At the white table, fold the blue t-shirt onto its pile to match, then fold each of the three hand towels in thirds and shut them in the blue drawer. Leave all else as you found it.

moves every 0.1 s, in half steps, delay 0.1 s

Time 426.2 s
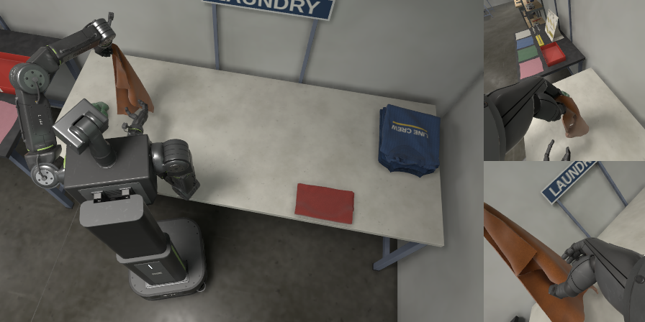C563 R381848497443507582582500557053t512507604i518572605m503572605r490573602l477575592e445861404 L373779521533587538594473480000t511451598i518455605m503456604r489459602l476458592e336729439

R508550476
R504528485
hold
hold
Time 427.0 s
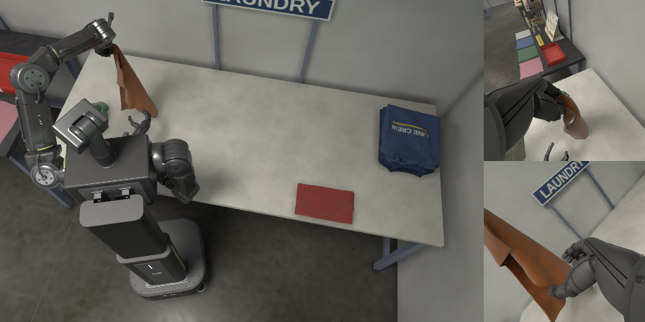C563 R383857493449507586586500551056t512505604i518573605m503573605r489574602l477575592e445861400 L373779521533587538594473480000t511451598i518455605m503456604r489459602l476458592e336729439

hold
hold
hold
hold
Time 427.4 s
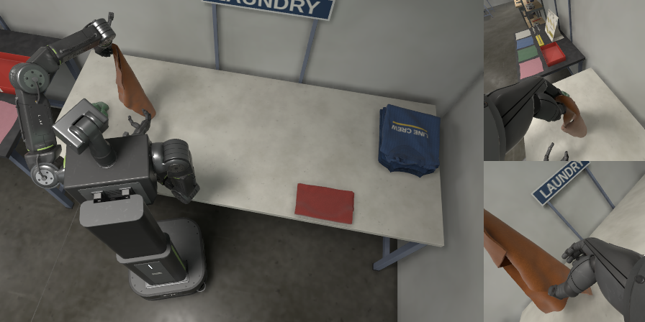C563 R383857493449507586586500551056t512505604i518573605m503573605r489574602l477575592e445861400 L373779521533587538594473480000t511451598i518455605m503456604r489459602l476458592e336729439

hold
hold
hold
hold
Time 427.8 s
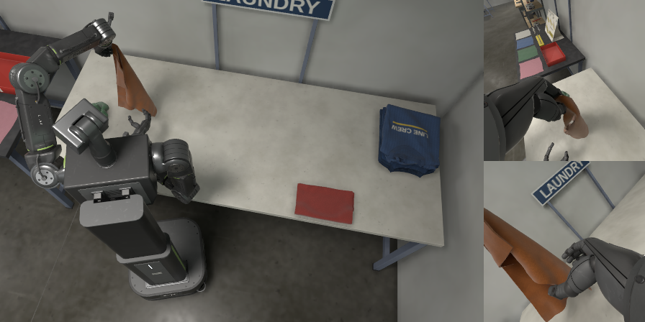C563 R383857493449507586586500551056t512505604i518573605m503573605r489574602l477575592e445861400 L373779521533587538594473480000t511451598i518455605m503456604r489459602l476458592e336729439

hold
hold
hold
hold
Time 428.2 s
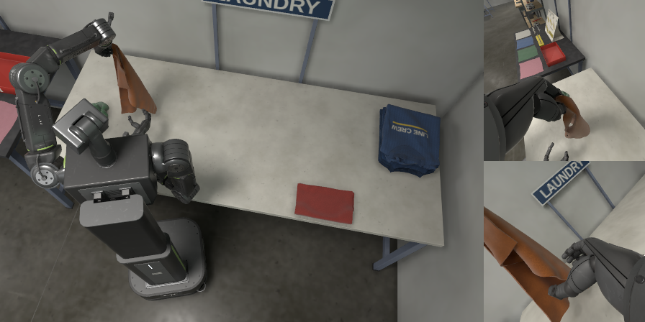C563 R383857493449507586586500551056t512505604i518573605m503573605r489574602l477575592e445861400 L373779521533586538594473480000t511451598i518455605m503456604r489459602l476458592e336729439

hold
hold
hold
hold
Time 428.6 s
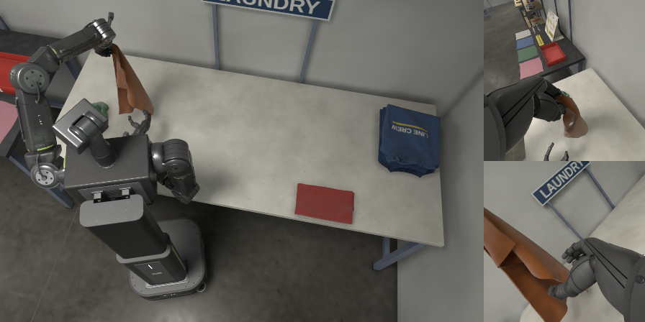C563 R383857493449507586586500551056t512505604i518573605m503573605r489574602l477575592e445861400 L373779521533587538594473480000t511451598i518455605m503456604r489459602l476458592e336729439

hold
hold
hold
hold
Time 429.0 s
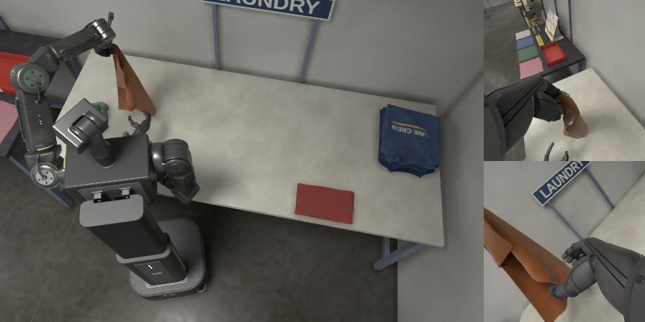C563 R383857493449507586586500551056t512505604i518573605m503573605r489574602l477575592e445861400 L373779521533587538594473480000t511451598i518455605m503456604r489459602l476458592e336729439

hold
hold
hold
hold
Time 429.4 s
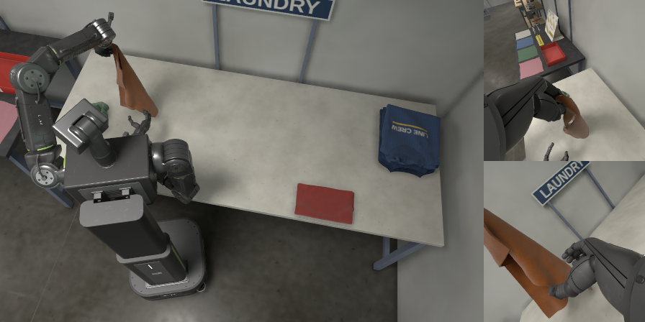C563 R383857493449507586586500551056t512505604i518573605m503573605r489574602l477575592e445861400 L373779521533587538594473480000t511451598i518455605m503456604r489459602l476458592e336729439

hold
hold
hold
hold
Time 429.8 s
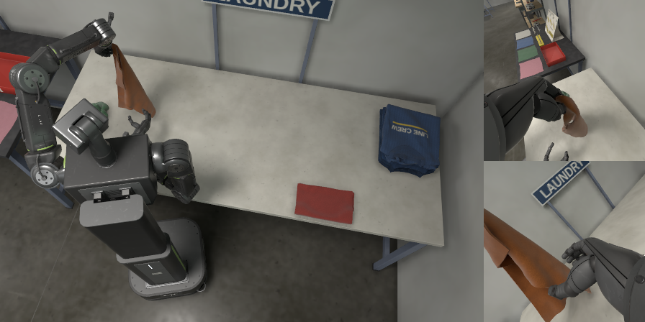C563 R383857493449507586586500551056t512505604i518573605m503573605r489574602l477575592e445861400 L373779521533587538594473480000t511451598i518455605m503456604r489459602l476458592e336729439

hold
hold
hold
hold
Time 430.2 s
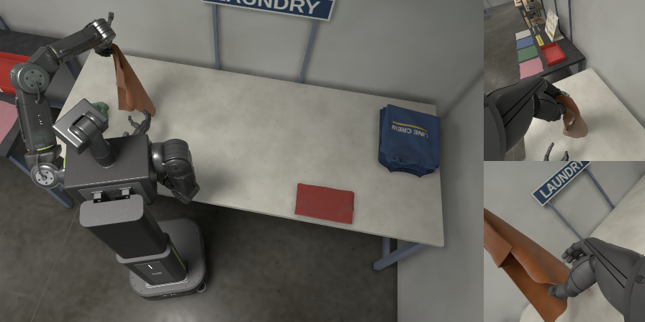C563 R383857493449507586586500551056t512505604i518573605m503573605r489574602l477575592e445861400 L373779521533587538594473480000t511451598i518455605m503456604r489459602l476458592e336729439

hold
hold
hold
hold
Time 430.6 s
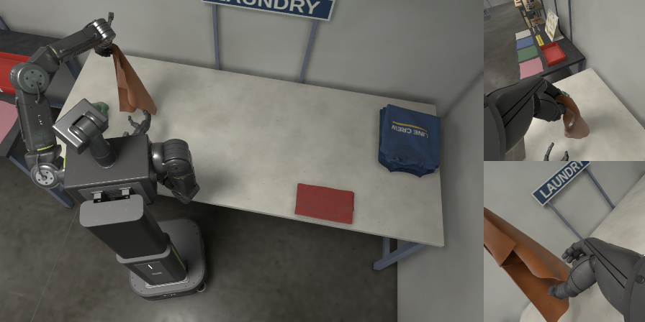C563 R383857493449507586586500551056t512505604i518573605m503573605r489574602l477575592e445861400 L373779521533586538594473480000t511451598i518455605m503456604r489459602l476458592e336729439

hold
hold
hold
hold
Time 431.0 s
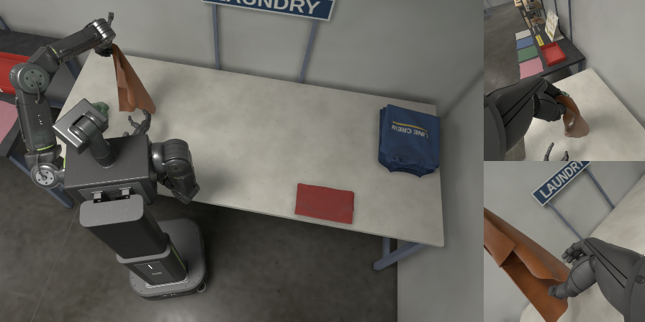C563 R383857493449507586586500551056t512505604i518573605m503573605r489574602l477575592e445861400 L373779521533587538594473480000t511451598i518455605m503456604r489459602l476458592e336729439

hold
hold
hold
hold
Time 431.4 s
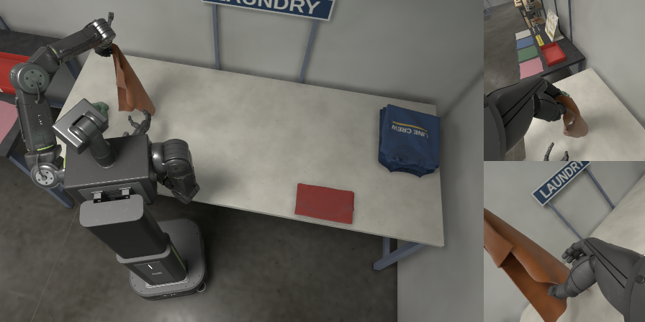C563 R383857493449507586586500551056t512505604i518573605m503573605r489574602l477575592e445861400 L373779521533587538594473480000t511451598i518455605m503456604r489459602l476458592e336729439

hold
hold
hold
B499498499
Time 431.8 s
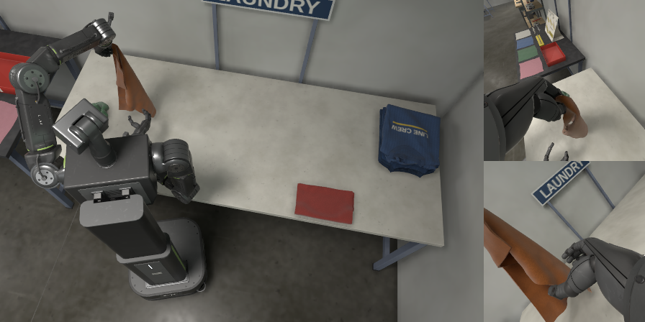C563 R383857493449507586586500551056t512505604i518573605m503573605r489574602l477575592e445861400 L373779521533586538594473480000t511451598i518455605m503456604r489459602l476458592e336729439

B497492496
B494483492
B490474488
B486465484
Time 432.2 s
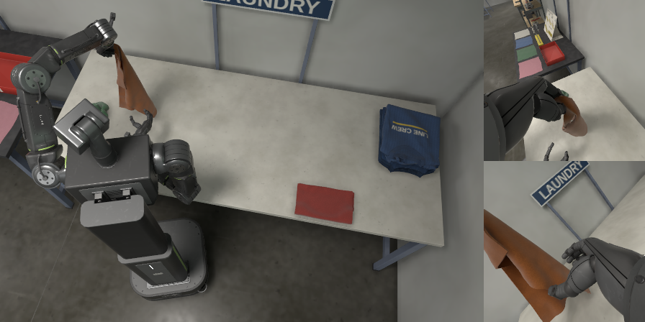C563 R388858492450507586587499550056t512505604i518573605m503573605r489574602l477575592e452861398 L378780521534586537594472479000t511451598i518455605m503456604r489459602l476458592e344729438

B483458480
B480451477
B478445475
B476440472
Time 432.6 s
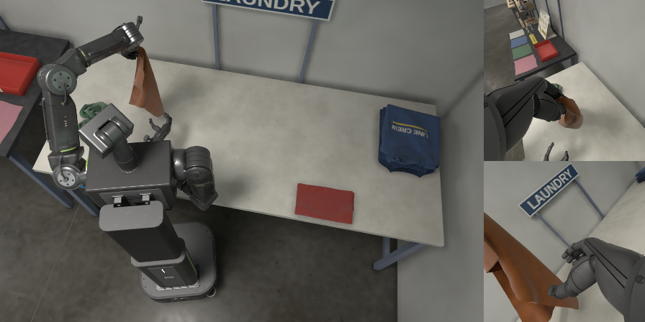C563 R412857488454507589589500546056t512505604i518573605m503573605r489574602l477575592e467861391 L403779517536586535593473474000t511451598i518455605m503456604r489459602l476458592e362728437

B474437470
B473434469
B473433469
B473433469
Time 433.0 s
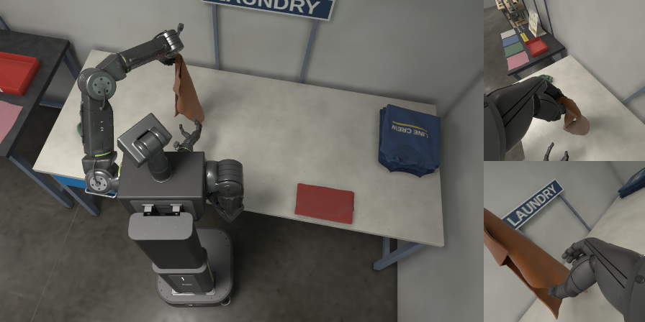C563 R448857479462507592592500538056t512505604i518573605m503573605r489574602l477575592e495861378 L442780509538586532590472467000t511451598i518455605m503456604r489459602l476458592e394728432

B473435469
B474437470
B476441472
B479446475
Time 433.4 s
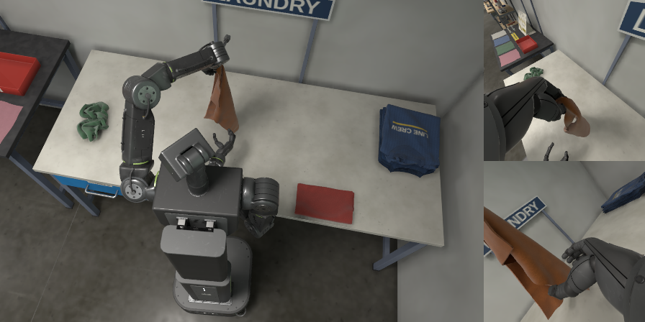C563 R486857467470507595596500530056t512505604i518573605m503573605r489574602l477575592e523861362 L483779496541587529587473459000t511451598i518455605m503456604r489459602l476458592e427729425

B481453478
B484460482
B487468485
B491476489
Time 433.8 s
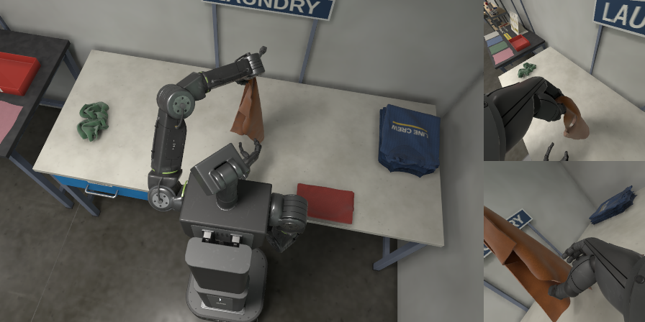C563 R513857455477506597597500523056t512505604i518573605m503573605r489574602l477575592e543861348 L512779485543587526584473453000t511451598i518454605m503456604r489459602l476458592e452729417

B495485493
hold
hold
hold
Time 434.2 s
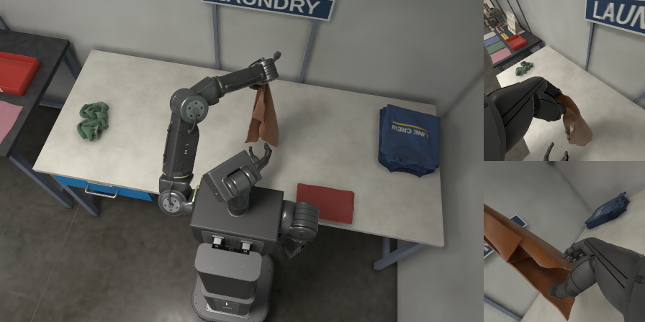C563 R522857450479506598598500521056t512505604i518573605m503573605r489574602l477575592e550861343 L522779480543587525583473451000t511451598i518454605m503456604r489459602l476458592e460729414

hold
hold
hold
hold
